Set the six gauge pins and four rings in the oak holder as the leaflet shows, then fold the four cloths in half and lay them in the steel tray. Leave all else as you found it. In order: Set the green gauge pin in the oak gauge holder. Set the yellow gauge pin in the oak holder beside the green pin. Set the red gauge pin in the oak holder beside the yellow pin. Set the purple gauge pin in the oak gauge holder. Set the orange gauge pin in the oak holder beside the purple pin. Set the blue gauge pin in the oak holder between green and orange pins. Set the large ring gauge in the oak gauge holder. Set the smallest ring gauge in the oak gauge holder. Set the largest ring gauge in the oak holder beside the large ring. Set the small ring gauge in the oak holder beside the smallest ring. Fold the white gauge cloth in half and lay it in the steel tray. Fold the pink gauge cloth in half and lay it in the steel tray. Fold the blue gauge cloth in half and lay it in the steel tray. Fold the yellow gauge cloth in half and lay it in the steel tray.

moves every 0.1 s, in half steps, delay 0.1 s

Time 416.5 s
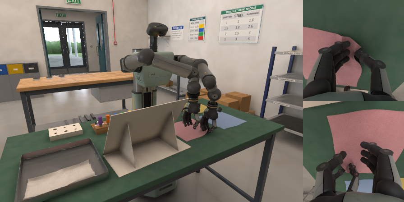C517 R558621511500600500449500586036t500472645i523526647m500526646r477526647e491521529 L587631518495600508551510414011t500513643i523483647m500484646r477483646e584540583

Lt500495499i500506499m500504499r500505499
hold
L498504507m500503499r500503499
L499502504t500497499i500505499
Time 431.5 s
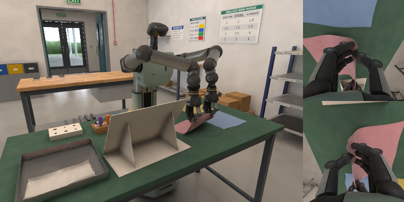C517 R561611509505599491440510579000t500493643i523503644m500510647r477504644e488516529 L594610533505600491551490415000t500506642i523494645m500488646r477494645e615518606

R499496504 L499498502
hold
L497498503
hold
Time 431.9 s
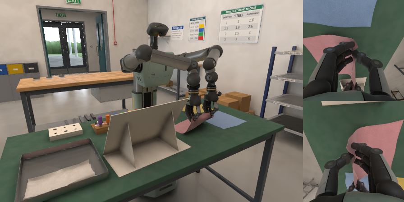C517 R561610509505599491440510580000t500493643i523503644m500510647r477504644e488515529 L594610534505599491551490415000t500506642i523494645m500488646r477494645e615517606

R497496503 L499494502
R495490505498500499500 L497490505499500498500
R492480508497502497500 L494480508498500499500
R489470511497502497500 L491470511495500497500e501478510
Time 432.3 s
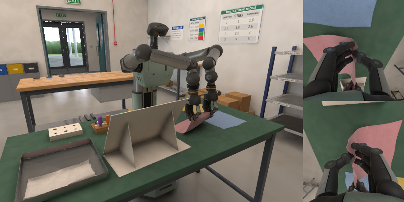C517 R560608510506599490441511580000t500493643i523503644m500510647r477504644e487515529 L594609534506599491551489415000t500506642i523494645m500488646r477494645e615517607

R486462516497502497500 L489460513495500497500e496462514
R485454521495504497500 L486454518495500497500e497460518
R484448523495504497500 L485448521495500497500e499464519
R482446524495504495500e475460509 L483446519495500495500
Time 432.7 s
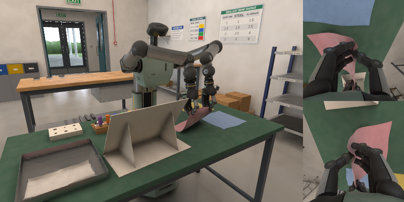C517 R558600513508599487443515581000t500493643i523503644m500510647r477504644e482510528 L592600537508599487551485415000t500506642i523494645m500488646r477494645e615509611

R480444524493504496500e473448516 L483444521493500496500e496462522
R478446527493504496500e476454517 L484446523493500496500e491452525
R480448526495504495500e476466511 L482448524495500497500e490458524
R480452524495502495500e477466513 L481452522495500497500
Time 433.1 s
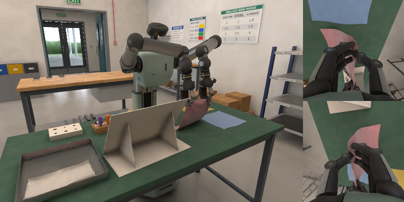C517 R554588518511598481446522581000t500493643i523503644m500510647r477504644e475500531 L588588542511598482550479416000t500506642i523494645m500488646r477494645e614500617

R478458525495502497500e478460519 L481458522495500497500e493472521
R476460527495502497500e477462521 L480460526495500495500e488462524
R476460534495502497500e475470515 L478458531495500495500e487460528
R475458536495502495500e473476514 L472458535493500498500e492468529
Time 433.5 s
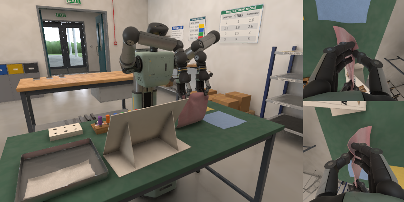C517 R549579524514596477448527581000t500493643i523503644m500510647r477504644e469491535 L584579547514596477549473417000t500506642i523494645m500488646r477494645e613492622

R473458537495502495500e471476514 L471458537493500498500
R471458539493502496500e472464526 L473460539495500495500
R471460539493502498500e474458532 L473460539495500495500
R473464539495502497500e474468526 L473462539495500497500e484464533
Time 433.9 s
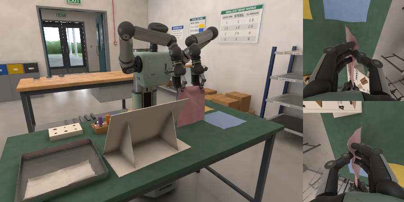C517 R543569532517594472451533581000t500493643i523503644m500510647r477504644e462484540 L578570554517595472548468419000t500506642i523494645m500488646r477494645e611485629

R477468536497502497500e476478519 L477466536495500497500e481462535
R478472531497500497500 L478472531495500497500e487474527
R484478523498500499500 L482480524
R490486515498500499500 L490486517499500498500
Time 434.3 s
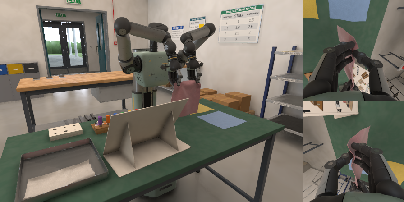C517 R538563539519593469452536580000t500493643i523503644m500510647r477504644e456478545 L573563562519593468548463420000t500506642i523494645m500488646r477494645e608478637

R494492510 L496492509
L497496505
hold
hold
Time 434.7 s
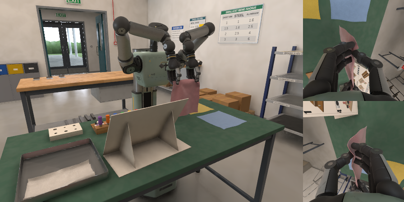C517 R537561541519593468452537580000t500493643i523503644m500510647r477504644e454477546 L572562563519593468548463420000t500506642i523494645m500488646r477494645e607476638

hold
hold
L498498501498500501500
hold
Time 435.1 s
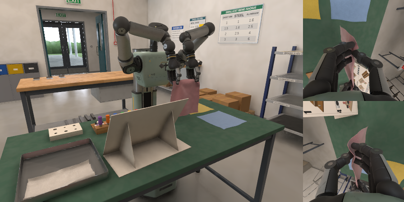C517 R538561541519593468452537580000t500493643i523503644m500510647r477504644e454477546 L572562563519593468548463420000t500506642i523494645m500488646r477494645e607476638

L498498501
hold
hold
hold
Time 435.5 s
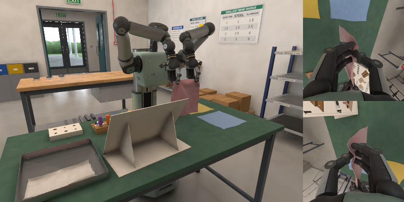C517 R538561541519593468452537580000t500493643i523503644m500510647r477504644e454477546 L572561563519593468548463420000t500506642i523494645m500488646r477494645e607476638

hold
hold
hold
hold
